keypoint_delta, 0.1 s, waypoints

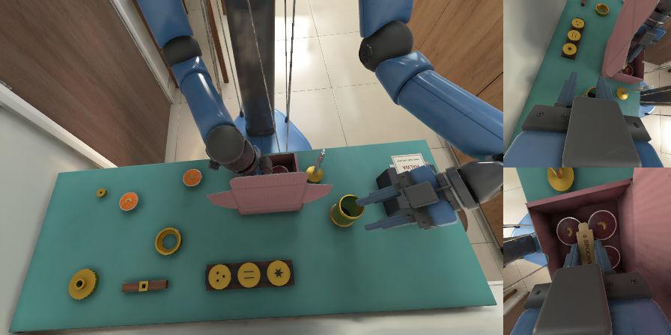R -10 606 241, 34 94 2, 5 0 -100, 29. L 186 468 112, -76 64 -11, -15 0 99, 39. Base. Camera 658, -8 90 42, 100 8 0

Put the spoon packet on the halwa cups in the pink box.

R499508500502499513502499487 L500500500 B500500500
